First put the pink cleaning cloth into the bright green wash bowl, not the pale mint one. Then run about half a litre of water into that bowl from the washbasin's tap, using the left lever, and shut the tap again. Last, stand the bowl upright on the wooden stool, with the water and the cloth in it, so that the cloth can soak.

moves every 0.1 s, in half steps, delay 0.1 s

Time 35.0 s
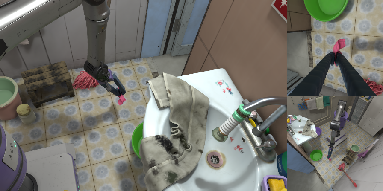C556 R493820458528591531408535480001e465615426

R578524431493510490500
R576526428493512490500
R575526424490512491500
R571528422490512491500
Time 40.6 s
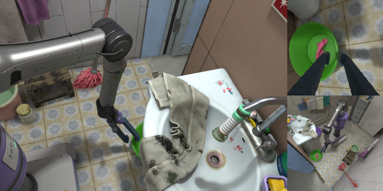C556 R514861399537593500407537498042e483655404

R520550499
R520548499
R518540499
R514532499
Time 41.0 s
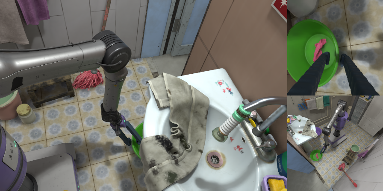C556 R518872399536593500407536498042e482665400

R510516501
hold
hold
R498496500500500500460
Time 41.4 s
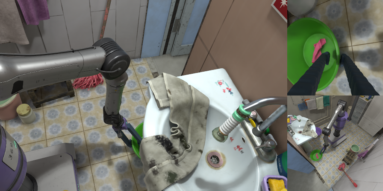C556 R520877399537593500407537498042e482670398

R500496500500500500460
R500496500500500500461
hold
hold
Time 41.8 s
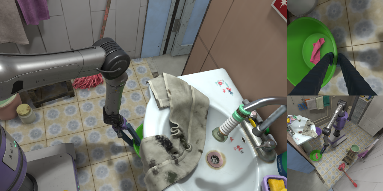C556 R521877399537593500407537498011e482670398

hold
hold
hold
hold
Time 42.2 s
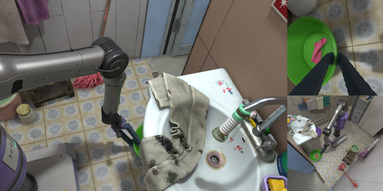C556 R521877399539592500408539497009e481671399

hold
R500502498502502506514
R502504498
R504504498
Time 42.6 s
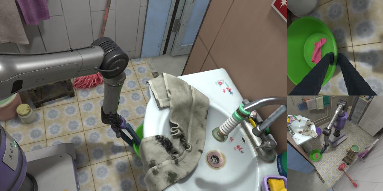C556 R521877398539592500408539497010e480671399

R508502498
R508502498
R506502498
R502500498502502500500
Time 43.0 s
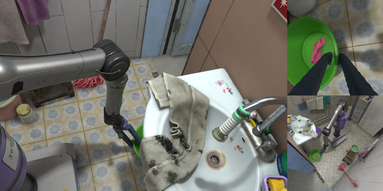C556 R522879398537593500407537498023e482672396

hold
R500498500500500500500
R500496500500500500477
R500496500500500500500
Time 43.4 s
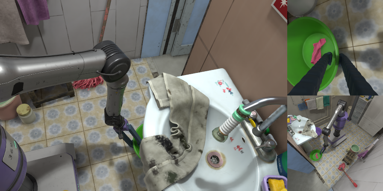C556 R522879398537593501407537499023e482672396

hold
hold
hold
hold
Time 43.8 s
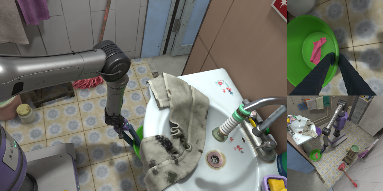C556 R522879398537593500407537499002e482672396

R494478506
R487458511500498500500
R481442517500494500500
R475434521500492500500
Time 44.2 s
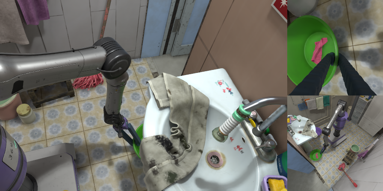C556 R521875399536593501407537498002e483668398

R464426528500486500500
R454428533498480500500
R442438537498474502500
R432448538498468502500
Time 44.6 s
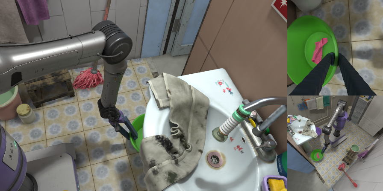C556 R513861405536593505408536488002e482654405

R430456538500466502500
R430456536500464502500
R428456532500464502500
R428452530500464500500
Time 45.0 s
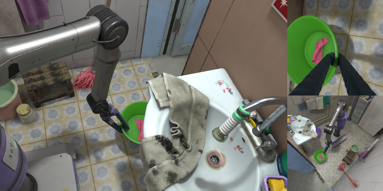C556 R498851413533594513413535465002e478645412

R428444528500464500500
R430432526500464500500
R437418520500468502500
R443408515502472502500
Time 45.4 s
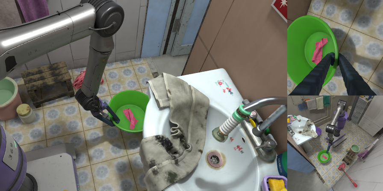C556 R483839419528594521426535442002e473636418

R453402511502478500500
R465396508500484500500
R476392503500490500500
R484390501500492500500
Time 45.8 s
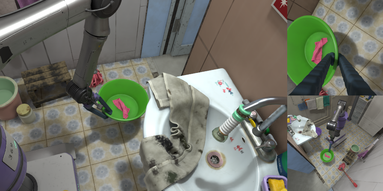C556 R472819421524594526437535431002e471617421

R490390501
R494390500
R494390500
R496390500
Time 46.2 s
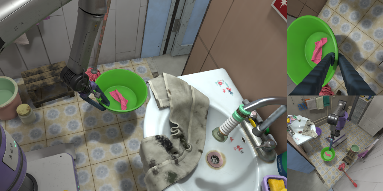C556 R470795421522594526439534428002e469593420

R496388498
R494388498
R494388500502498498500
R496388500
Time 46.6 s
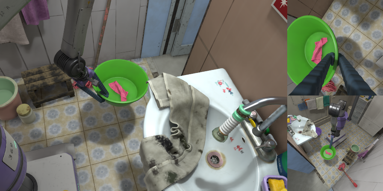C556 R469772421522594526439534428002e463568415

R496388498
R496388498
R494388500
R494390500
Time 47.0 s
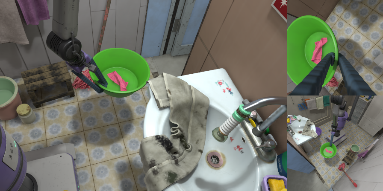C556 R468748421522594526440534428002e454541404

R494392498
R496390498502498498500
R496394498
R496394498
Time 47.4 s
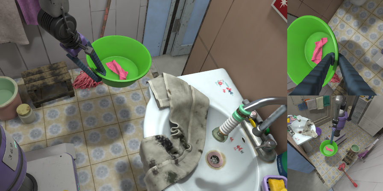C556 R466725420522594526440534427002e441517389

R494394500
R494394500
R496392498
R498390496
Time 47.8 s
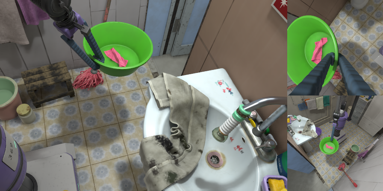C556 R465703420522594526441534427002e425498371

R500388492
R505388486502502498500
R510392475502504498500
R516396465502508498500
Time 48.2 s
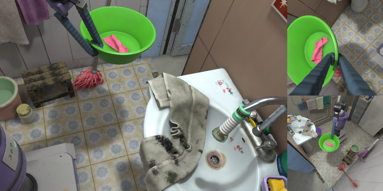C556 R465680418522594526440534427002e408486349

R520412459502510498500
R518446471
hold
hold
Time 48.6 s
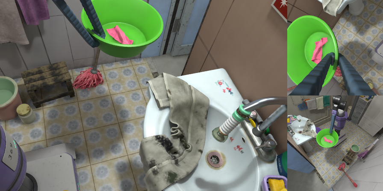C556 R468662412522594526436534431002e397480333

hold
hold
R500496498502500498500
R500496498
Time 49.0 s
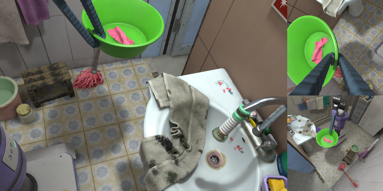C556 R469662412523594525436534431002e397480333

R502492498
R516484497500504498500
R533470492498506500500
R551456489498510502500
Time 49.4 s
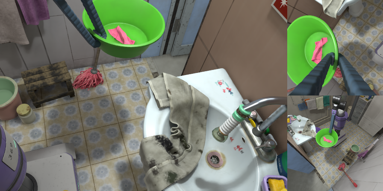C556 R470661411523594525436534432002e396480332

R563448482498512502500
R568442468498514500500
R565442452498516498500
R550446431498518496500
